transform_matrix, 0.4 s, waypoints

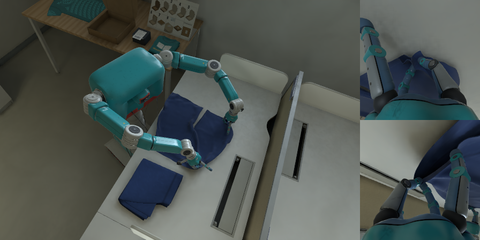R 656 -19 66, 40 23 -89, -28 95 13, 0, tips 0 -2 123, 75 0 122, 0 5 121, -83 0 119. L 582 388 15, 1 -1 -100, 84 54 0, 5, tips 0 3 124, 94 0 110, 0 -16 123, -96 0 109. Base. Camera 891 -552 1392, -34 43 -84, 71 70 7
right matrix: -0.875 -0.279 0.397 0.656 -0.197 0.952 0.233 -0.019 -0.443 0.126 -0.888 0.066; gripper: 0.000; thumb: 0.000 -0.002 0.123; index: 0.075 0.000 0.122; middle: 0.000 0.005 0.121; ring: -0.083 0.000 0.119
left matrix: -0.545 0.839 0.008 0.582 0.839 0.545 -0.007 0.388 -0.010 0.003 -1.000 0.015; gripper: 0.005; thumb: 0.000 0.003 0.124; index: 0.094 0.000 0.110; middle: 0.000 -0.016 0.123; ring: -0.096 0.000 0.109
base: 0.000 0.000 0.000

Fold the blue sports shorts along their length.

right matrix: -0.875 -0.279 0.396 0.656 -0.198 0.952 0.233 -0.018 -0.442 0.125 -0.888 0.066; thumb: 0.000 0.028 0.094; index: 0.075 0.000 0.121; middle: 0.000 -0.032 0.082; ring: -0.085 0.000 0.117
left matrix: -0.544 0.839 0.004 0.580 0.839 0.544 -0.006 0.388 -0.007 0.000 -1.000 0.010; gripper: 0.000; thumb: 0.000 -0.026 0.095; index: 0.088 0.000 0.115; middle: 0.000 0.028 0.083; ring: -0.089 0.000 0.114
